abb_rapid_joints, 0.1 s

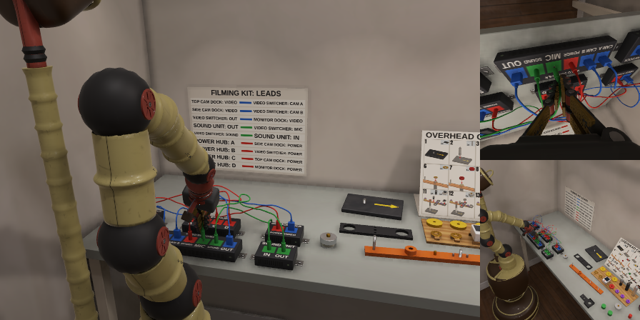R joints -11 -32 23 138 27 22 -15, 389 122 905, 46 27 -85, -13 96 24, 2. Torso joints 22. Base. Camera -564 -446 1489, 86 40 -33, 41 -91 -4
MoveAbsJ [-11.4,-31.8,23.3,137.9,27.4,22.0,-15.4], vmax, fine, tool0;
g_MoveTo 2.4;
Set_torso [22.1];
Set_base [0.0,0.0,0.0];

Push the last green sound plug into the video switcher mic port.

MoveAbsJ [-11.5,-31.8,23.9,138.1,28.1,21.3,-16.0], vmax, fine, tool0;
g_MoveTo 5.6;
